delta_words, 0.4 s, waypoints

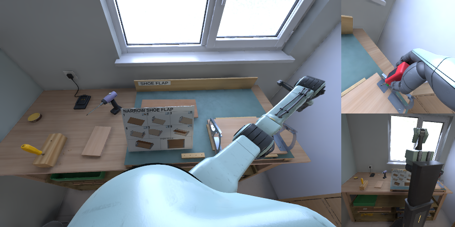R 657 570 461, -1 100 0, 92 1 38, 36, tips 20 28 149, 32 83 150, 9 83 150, -13 51 67. Base. Head -20 52. Camera 799, 0 79 61, 100 0 0

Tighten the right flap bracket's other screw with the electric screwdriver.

R down 6 tipaway 0 close 15t505538487i497481494m499480492r500499501 B500500500 E500500
